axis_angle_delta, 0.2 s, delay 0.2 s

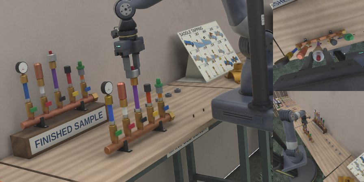R 283 404 248, 0 0 -100, 25 -97 0, 36. Base. Camera -971 1297 562, 79 -57 -24, -60 -79 -13

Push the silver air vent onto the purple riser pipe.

position: 0.0 0.0 -1.3; rotation: 0.55 0.83 0.02 0.1; gripper: 0.0
base: 0.0 0.0 0.0
